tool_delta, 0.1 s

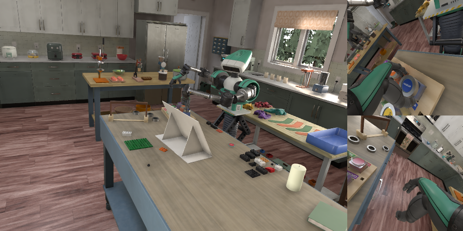R 65 576 2404, 1 100 0, -98 1 -20, 60, tips 15 9 124, 24 84 126, 6 84 125, -10 40 66, -22 39 59. L 169 672 2025, 0 100 -1, -15 -1 -99, 68, tips 16 -4 124, 24 -87 125, 6 -87 125, -10 -42 58, -22 -41 53. Base. Camera 770, 3 34 94, 100 -8 0

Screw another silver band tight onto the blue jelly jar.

R500499500500500500500t500500500i500500500m500500500r500501499l500500499 L500501499500500445501t499501500i500499500m500499500r500500504l501501504 B500500500
